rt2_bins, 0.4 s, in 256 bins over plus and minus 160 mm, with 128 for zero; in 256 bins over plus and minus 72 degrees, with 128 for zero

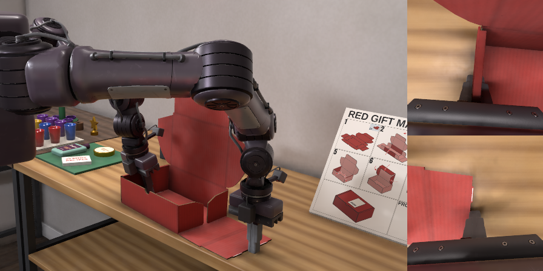R 530 -298 12, 4 1 -100, 21 -98 0, 0. L 521 110 18, 29 2 -96, 4 -100 -1, 9. Base. Camera -218 -995 543, 62 74 -26, 77 -64 3

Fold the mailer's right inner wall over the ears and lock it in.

0 125 128 130 135 100 114 255 128 128 128 128 128 128 255 128 128 128
